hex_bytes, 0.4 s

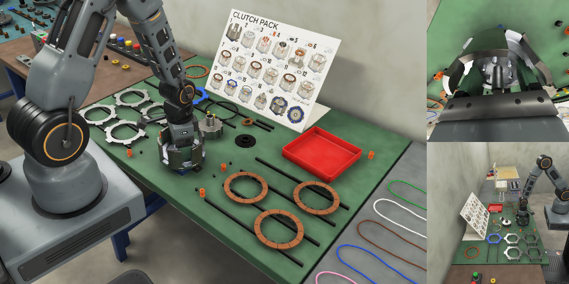R -94 656 804, 0 100 0, -31 0 95, 67. Base. Camera 703, 0 62 78, 100 1 0

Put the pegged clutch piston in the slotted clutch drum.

800800800800800800644800800800
